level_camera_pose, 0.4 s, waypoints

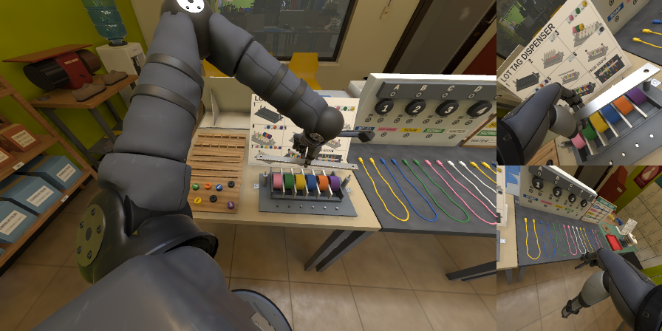R 524 177 71, 0 100 0, 72 0 69, 96, tips 15 -12 123, 21 106 124, 4 106 125, -13 107 122, -28 104 102. L 196 388 405, 0 100 -3, -18 -3 -98, 18, tips 15 -31 123, 23 -64 125, 6 -63 125, -9 -40 59, -20 -37 55. Base. Head 46 45. Camera 541, 0 71 70, 100 0 0
R631544268500600500572500569096t500500500i500500500m500500500r500500500l500500500 L549597351500600497482497402018t500500500i500500500m500500500r500500500l500500500 B500500500 E500500

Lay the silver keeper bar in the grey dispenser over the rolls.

L555606350500600498493498400003t504466484i498519493m500517492l501500500 E499500
